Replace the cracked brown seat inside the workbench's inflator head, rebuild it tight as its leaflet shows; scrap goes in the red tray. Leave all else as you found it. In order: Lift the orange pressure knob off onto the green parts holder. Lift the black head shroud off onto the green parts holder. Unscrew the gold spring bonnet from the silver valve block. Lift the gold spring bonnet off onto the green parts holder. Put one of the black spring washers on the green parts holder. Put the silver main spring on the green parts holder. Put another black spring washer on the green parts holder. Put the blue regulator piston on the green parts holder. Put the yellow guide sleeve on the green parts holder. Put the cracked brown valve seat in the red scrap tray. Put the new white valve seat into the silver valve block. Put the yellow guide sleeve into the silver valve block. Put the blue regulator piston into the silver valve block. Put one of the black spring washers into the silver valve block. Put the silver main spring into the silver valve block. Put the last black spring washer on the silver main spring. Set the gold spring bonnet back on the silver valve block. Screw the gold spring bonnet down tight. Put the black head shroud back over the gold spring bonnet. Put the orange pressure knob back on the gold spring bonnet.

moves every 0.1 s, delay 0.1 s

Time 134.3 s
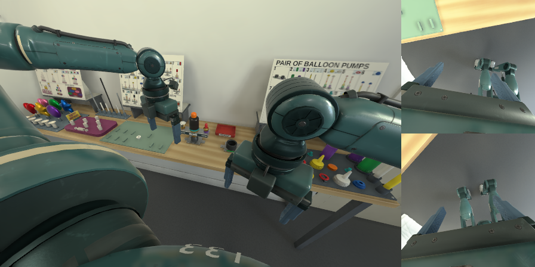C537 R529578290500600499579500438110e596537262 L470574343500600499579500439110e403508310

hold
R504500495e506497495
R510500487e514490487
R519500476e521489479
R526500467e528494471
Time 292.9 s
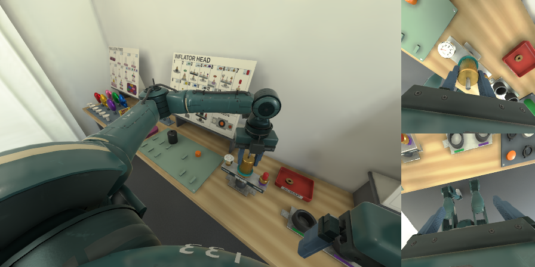C537 R553574259500600500579500438110e620534230 L540594329499600500596500474042e467546348

L500500500500555499500
L500500500500555499500
L500500500500555499500
L499500500500555499500e498498501
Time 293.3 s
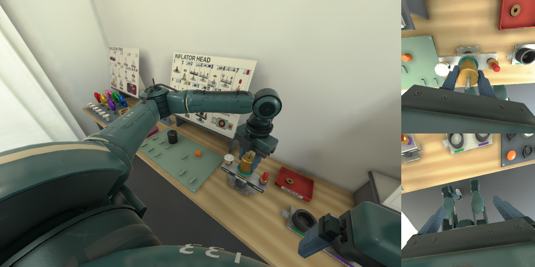C537 R553573259500600499579500438110e620534230 L540594329499600500546501411042e467546348

L499500500500555499500
L499500500500555499500
L499500500500555499500
L499500500500555500500
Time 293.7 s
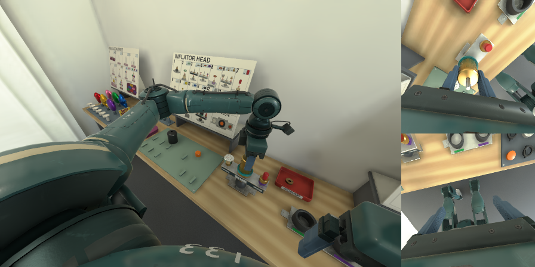C537 R553574259500600500579500438110e620534230 L540594329500600500466500406042e467546348

L499500500500555500500e500500500
L499500500500555500500
L499500500500555500500
L499500500500555500500e500499500
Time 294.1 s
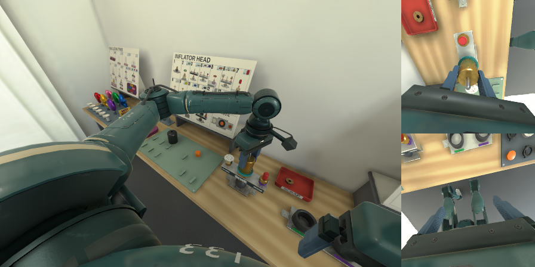C537 R553574259500600499579500438110e620534230 L540595329500600500408500461042e467547348

L500500501500555499500
L500500501500555499500
L500500501500555499500e500499500
L500500500500555499500
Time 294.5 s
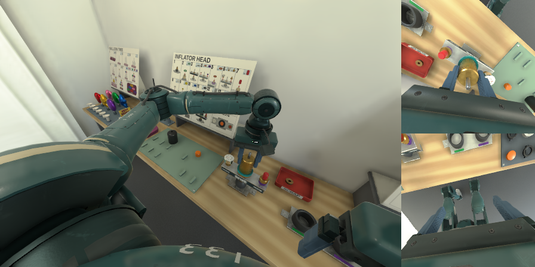C537 R553574259500600500579500438110e620534230 L540595329500600500409499542042e467547348

L500500500500555499500
L500500500500555499500
L500500500500555499500e500498500
L500500500500551499500
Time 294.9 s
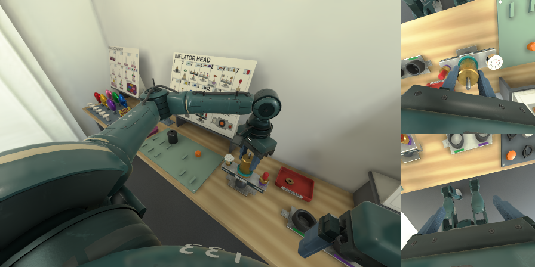C537 R553573259500600499579500438110e620534230 L540595329499600500469499595042e467547348

L500500500500532499500
L500500500499512499500
hold
hold
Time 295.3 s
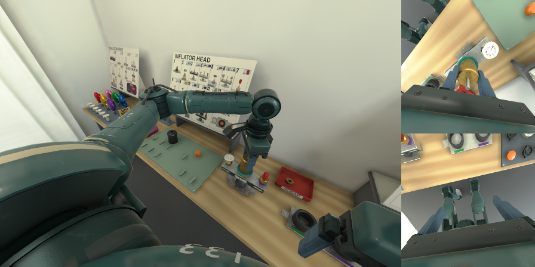C537 R553573259500600500579500438110e620534230 L540595329500600500508500600042e467547348

L500500500499477500510
L500500500499454500507
L500500500499445500500e500499500
L500500500500445500500
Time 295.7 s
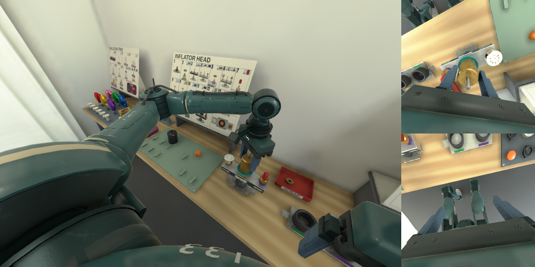C537 R553573259500600500579500438110e620534230 L540595329500600500465500594049e467547348

L500500500500445500500
L500500500499445500500
L500500500499445500500e500499500
L500500500500445501500
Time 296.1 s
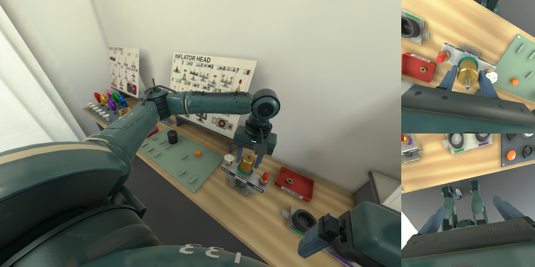C537 R553574259500600499579500438110e620534230 L540595329500600500407500537049e467548348

L500500500500445501500
L500500500500445500500e501497500
L500500500500445500500
L500500500500445500500
